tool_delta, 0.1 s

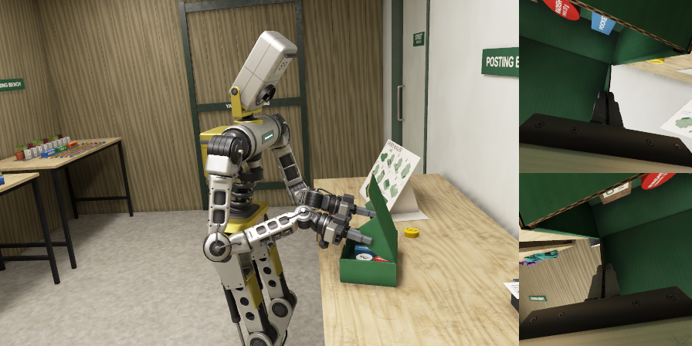R 284 535 1158, 87 25 -43, 45 -5 89, 2. L 354 534 1361, 95 25 -19, 19 5 98, 2. Base. Camera 1476, -2 25 97, 100 8 0

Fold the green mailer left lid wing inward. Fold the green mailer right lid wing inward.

R514496494498482502498 L516503494502483498498 B500500500
